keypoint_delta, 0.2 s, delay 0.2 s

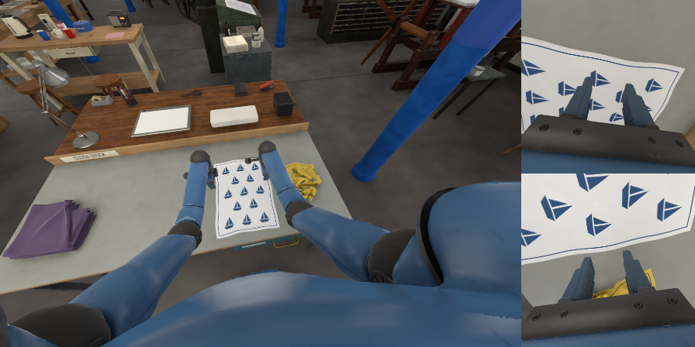R 23 781 540, -2 99 10, -19 -10 98, 45. L -256 779 485, -2 99 10, -19 -10 98, 46. Base. Head -11 55. Camera 1755, 0 82 57, 100 0 0

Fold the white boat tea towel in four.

R498500499501499501501499501 L498500499501500501501500501 B500493500
